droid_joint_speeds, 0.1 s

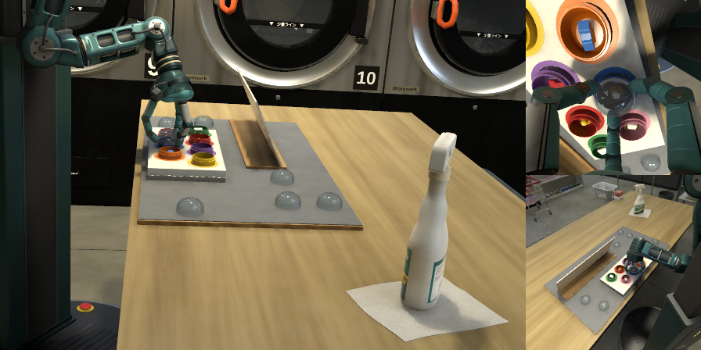R joints -51 -24 128 -37 -87 -114, 244 97 63, 1 0 -100, -95 32 -1, 47, tips 0 -31 152, 29 17 151, -27 16 151. Torso joints 737. Base. Camera 1205 -1396 560, -41 86 -31, 89 45 8

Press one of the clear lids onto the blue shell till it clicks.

[0.00, 0.00, -0.06, 0.00, 0.04, 0.03, 0.78, 0.000, 0.000, 0.000, 0.000, 0.000, 0.000, 0.000, 0.000, 0.000, -0.001, 0.000, 0.000, 0.00]
